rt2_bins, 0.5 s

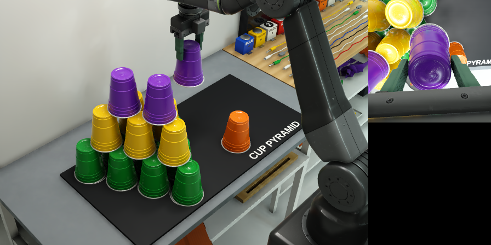R 659 -88 362, 0 0 -100, 0 -100 0, 66. Base. Camera -198 806 1143, 53 -55 -65, -70 -71 2

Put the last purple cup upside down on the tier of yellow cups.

0 154 204 141 128 128 128 107 128 128 128
